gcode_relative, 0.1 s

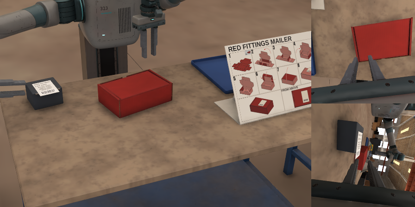R 547 -511 120, -10 98 -19, -2 18 98, 30. L 537 6 177, 0 0 -100, 23 -97 0, 34. Base. Camera 2156 -629 917, -81 33 -49, 38 93 1

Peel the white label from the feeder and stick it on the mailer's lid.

T1 G91 G1 X-0.2 Y1.1 Z0.4
T2 G91 G1 X-0.3 Y0.3 Z0.0
